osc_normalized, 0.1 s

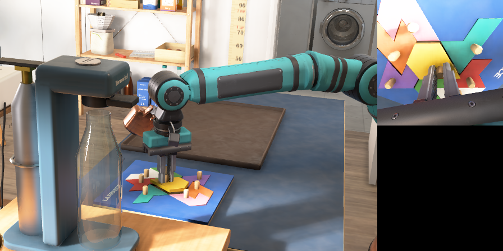R 896 481 41, 0 -1 -100, 80 60 0, 12. Camera 612 1732 633, 17 -93 -33, -98 -20 4

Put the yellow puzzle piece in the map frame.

[0.001, 0.001, -0.013, 0.000, 0.000, 0.000, 1.00]
